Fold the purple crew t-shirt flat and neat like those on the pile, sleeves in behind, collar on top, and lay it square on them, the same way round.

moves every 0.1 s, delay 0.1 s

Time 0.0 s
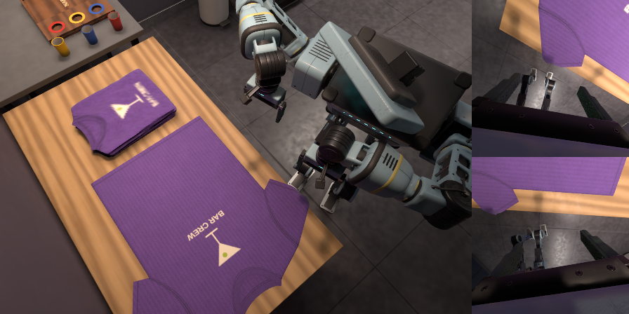C564 R520715400500600500419500559110e509666476 L560725346500600500419500558110e628684310

hold
B501498498
B502493493
B504487485
B506481478
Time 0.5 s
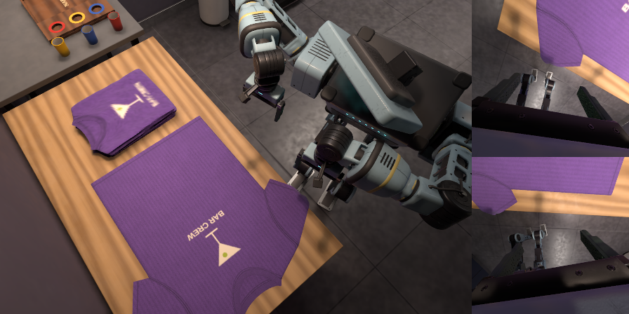C564 R519714402500600500420500560110e508666477 L558725347500600500420500559110e626684311

B507475472
B508470468
B509467464
B510465461
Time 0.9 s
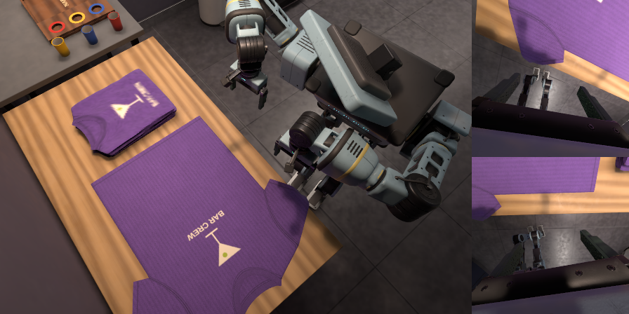C564 R504715419500600500426500568110e501666495 L537725361500600500426500567110e600684317

B510464461
B509465462
B509468464
B508471468
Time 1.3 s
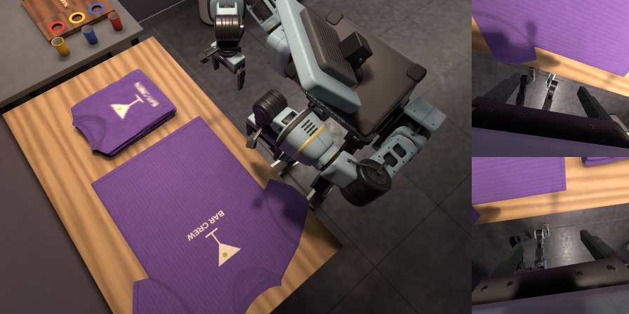C564 R489715440501600500435501576110e495666516 L516725378500600500434500575110e573684327

B507476473
B505481479
B504487485
B502494493
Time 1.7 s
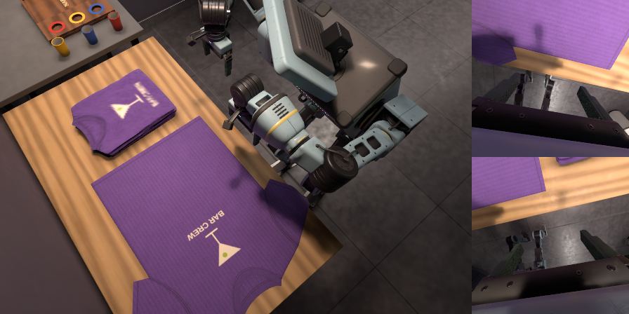C564 R482715453501600500440501580110e493666528 L504725389500600500439500580110e558684335

hold
hold
hold
hold
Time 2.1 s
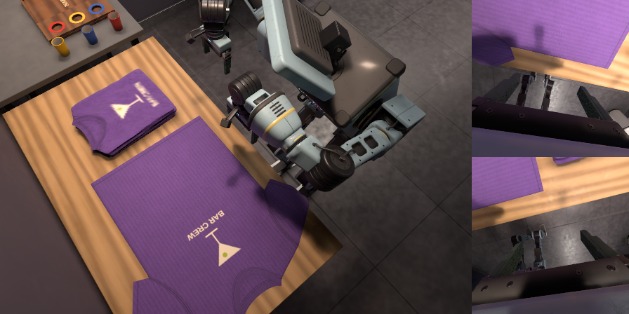C564 R482714452500600500440500580110e493666528 L505725389500600500440500580110e558684335

R490499495498501502500 L504496485498499503500
R481497488495502505500 L509492468496498506500
R478496485495503507500 L512490460496497507500
R478497486495503507500 L511491462496497507500
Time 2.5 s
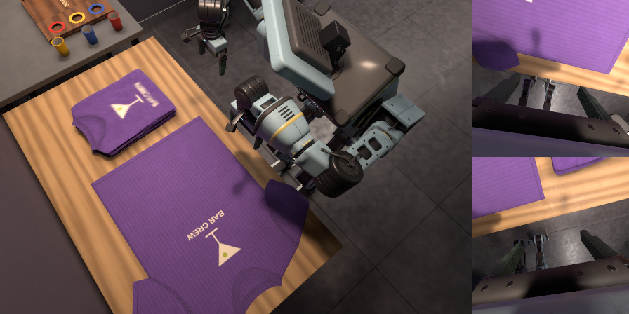C564 R477714450496600495442501581110e493666527 L507723380494600497438499578110e562683330

R478497487494502506500 L510491463495497507500
R477497486494502506500 L511490463495497506500
R477497486495503506500 L512490462496497506500e530496480
R478496486495503507500 L511490461496497507500e531497481
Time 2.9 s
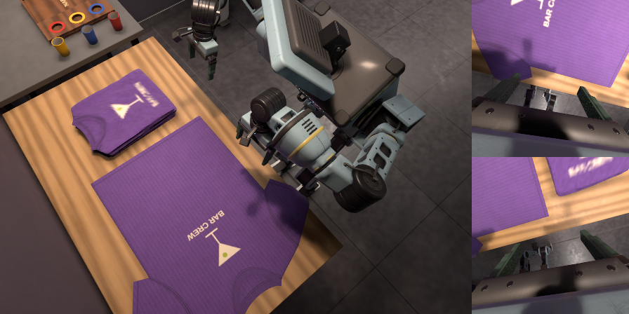C564 R467713444487598488445503583110e491665525 L512719365485598490435498576110e574682320

R478496486494502507500 L511490462495497507500e531499482
R478496487494502506500 L511491462495497506500e530501484
R478496487494503506500 L511491462496497506500
R478496486494503507500 L511490462496497507500
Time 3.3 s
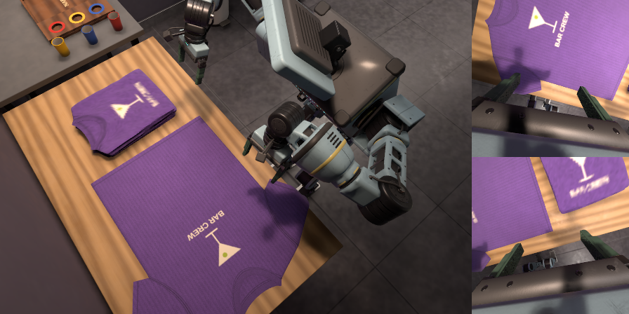C564 R456711437476595480448505586110e490664521 L517714346474595482431495573110e591682311

R478496486495503507500 L511489462495497507500
R477496486495503506500 L511490462495497507500
R477497486494502506500 L511490462495497507500
R479497488494502506500 L511491465496497506500
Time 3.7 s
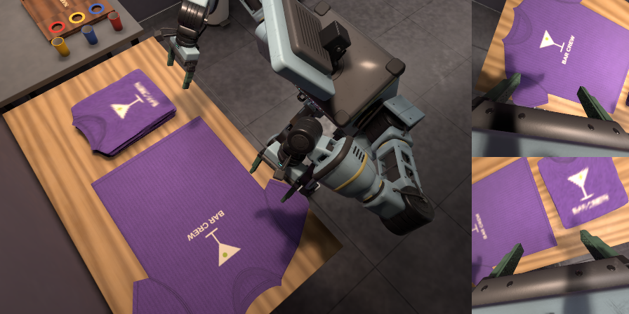C564 R446709431466590474451507587110e488663518 L522710329465590474429493570110e604685306

R488498493 L507494479
L502498493499499501500
hold
hold
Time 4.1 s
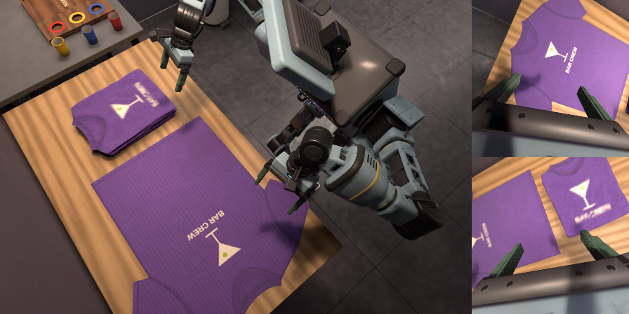C564 R443709429463589472452508587110e488663517 L524708324463588472428492569110e608686304

R500499500
hold
R500504499500504499494 L502504496502497500494
R500512497500510496500 L505511491504491499500e505503498
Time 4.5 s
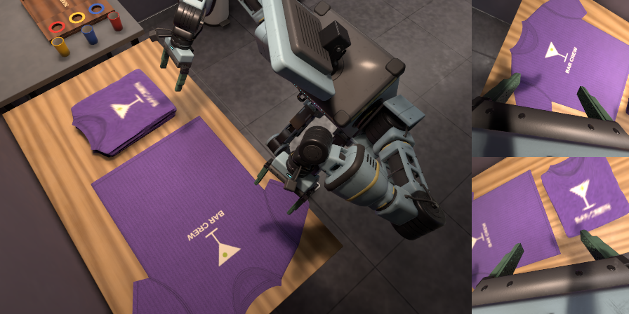C564 R443708429463589472453509588110e488663517 L524708324463588471428492569110e608686304

R500517495500514493488 L507517486507486498491e505504498
R500519495500515492500 L508518484507484497500
R500519496500515492494 L508519485507484497494
R500518495500515492500 L508518486507485498500
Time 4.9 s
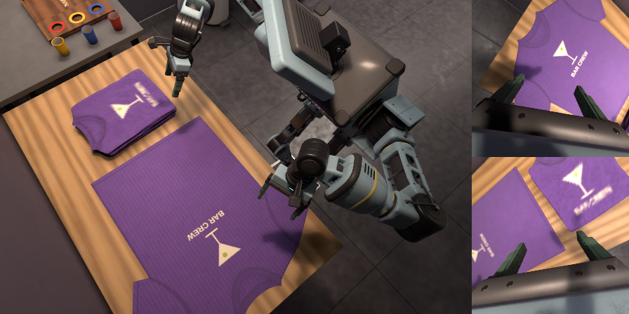C564 R443716427467592479473512595091e487661512 L527715318472592473415489551091e610688303

R501518495500515492494e492501484 L508518486508485498494
R501518495500516493500e489505486 L508518485508484498500
R501518495500516493494e488508487 L507518485507484498494
R501518495500515492500e487510488 L507518486507485498500
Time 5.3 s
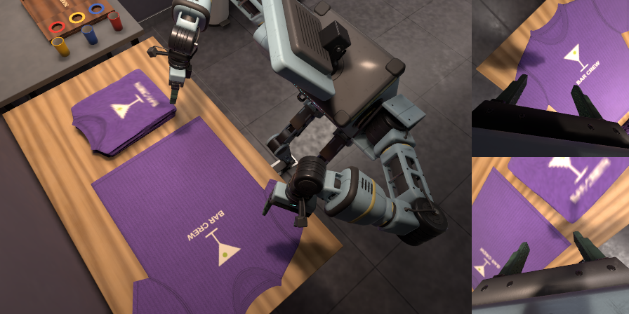C564 R443723425473595486497514599079e484661505 L530723312480596478405487529079e612692302

R501518495500515492493e487510488 L508518486507485498493
R500518495500515492500e489509488 L508517486507485498500
R501518494500515492494e488512489 L507518486507485498494
R501518494500515493500e487515490 L507518486507485498500
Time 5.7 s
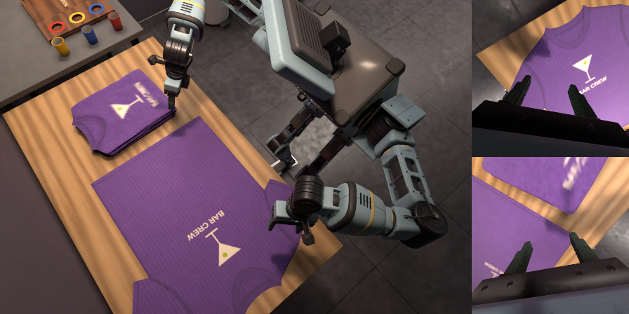C564 R444731423483598492521512597066e479665499 L534731306487598485401488505066e614695301

R501518494500515493494e489513490 L507517486507484498494
R501518495500515492500 L507517486507484498500
R501519495500515493500 L506519489506485498500
R501521496500515496500e491512492 L505521492504486498500
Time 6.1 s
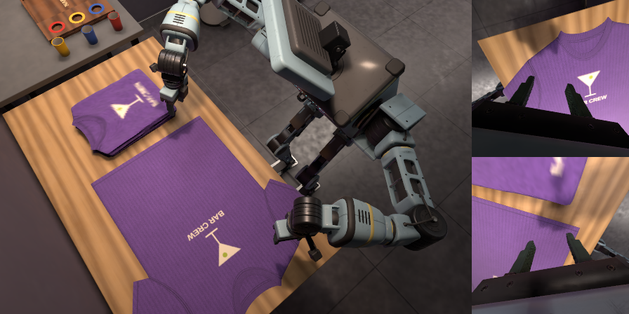C564 R444739421492600495544508589060e474670495 L536738300493600493402491481060e616699300

R501523497501515497500e490514494 L503523494503486498500
R501523498501514497500e490515493 L502523495502485498500
R501523497501514497500e491515493 L503523494502485498500
R501523497501514497500e492514493 L503523494502486498500
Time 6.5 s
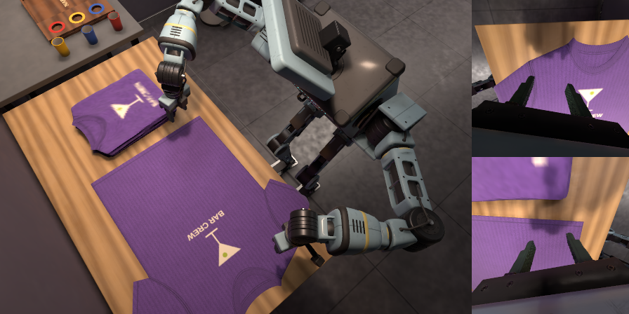C564 R444748419496600498563504578060e470675491 L538748297497600497409496460060e616703299

R501523497501514498500e494510492 L503523495502486498500
R501523497501514498500e494511491 L502523495502485498500
R501518498501511498500e495510494 L502518496501489499500
R500509499500506499500e497506498 L501509498500495500500
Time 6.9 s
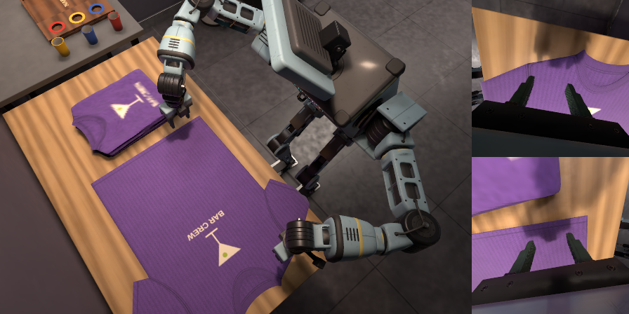C564 R445759418500600500579500562060e467682487 L539759295500600500420500440060e616707299

R500501499 L501501500500499500500
hold
L500500500
R500500500
R500501500 L499501500
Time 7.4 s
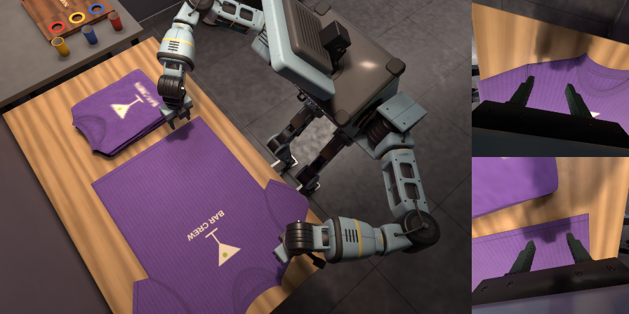C564 R445759418500600500580500561060e466682487 L539759295500600500420500439060e616707299

R499509500 L500509499
R499517500 L500517498
R499521500 L500521497
R499521500 L499521498
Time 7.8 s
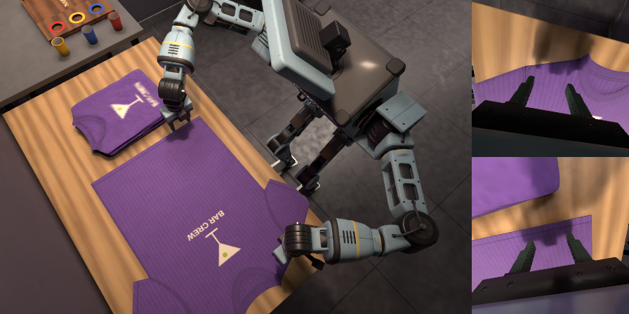C564 R444765418500600500580500561060e465684486 L539765294500600500420500439060e616710299

R498522500e494516498 L500521498
R498520499e493520499 L500520498
R499515500e496513501 L500515499
R500509500e498507501 L500509500
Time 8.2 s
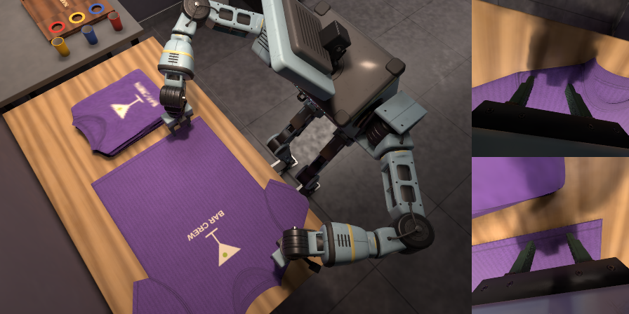C564 R444773418500600500580500561060e463690485 L539773293500600500420500439060e616713298

R501506500e499503499 L500506500
R500505500 L500505500
hold
L500501500
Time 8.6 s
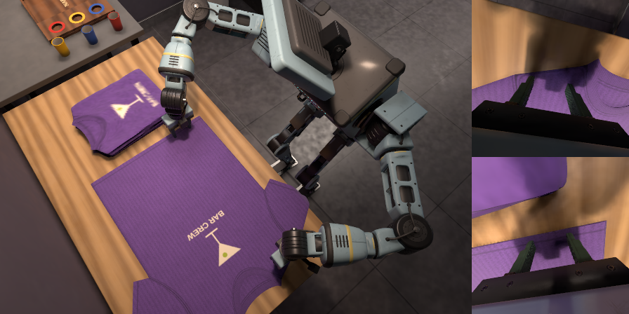C564 R444775418500600500580500561060e463691485 L539775293500600500420500439060e616714298

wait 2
R500504500 L500502500
R500505500 L500503500
R500507500 L500504500
R500508500 L500505500
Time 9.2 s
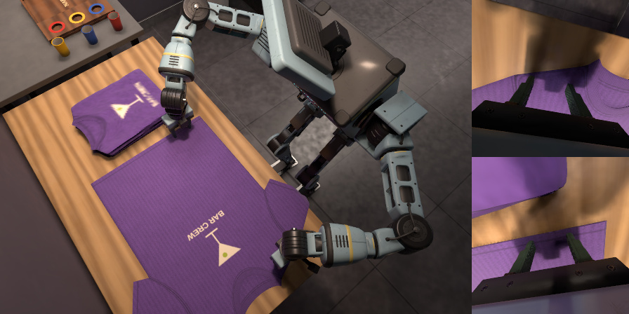C564 R444775418500600500580500561060e463691485 L539776293500600500420500439060e616714298

L500505500
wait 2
R500507500 L500504500
R500505500500500499495 L500503500500500499495
hold
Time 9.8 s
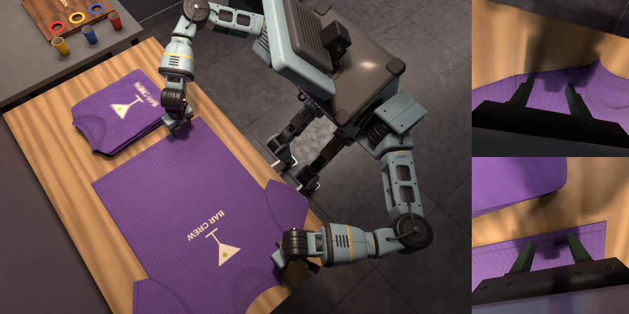C564 R444775418500600500580500561060e463691485 L539776293500600500420500439060e616714298

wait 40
R500505500500500500500
hold
hold
hold
hold
hold
hold
hold
R500505501500500500495 L500503500501500500495
